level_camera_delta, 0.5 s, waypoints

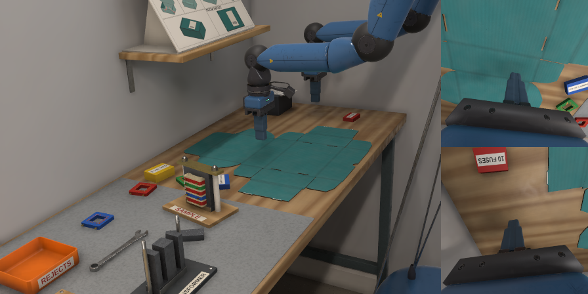R 298 524 1792, 0 100 -1, -52 -1 -85, 0. L 82 520 1437, 0 100 -1, -52 -1 -86, 0. Base. Camera 595, -2 36 93, 100 7 0

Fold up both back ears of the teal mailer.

R497498496501500500501 L498501495501500500500 B491608499
